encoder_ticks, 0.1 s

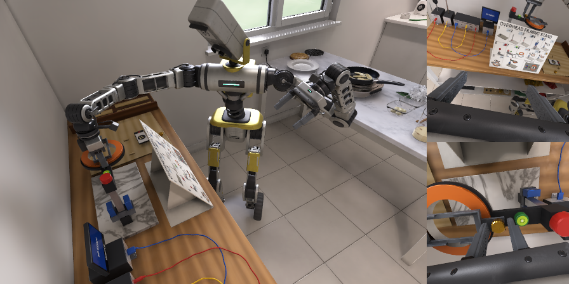R joints 98 46 -86 52 -91 101 -131, 553 -409 265, 0 0 -100, 68 74 0, 34. L joints 23 61 25 131 -67 92 -2, 328 237 380, 40 -70 -59, -84 -54 8, 110. Torso joints 410. Base. Camera 1060 167 849, -74 -21 -64, -23 97 -5
3168,2567,1066,2640,1008,3199,559,34,2309,2748,2337,3539,1291,3092,2022,110,410,0,0,2048

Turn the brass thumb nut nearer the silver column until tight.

3167,2567,1068,2640,1007,3199,250,34,2309,2748,2337,3539,1291,3092,2022,110,410,0,0,2048
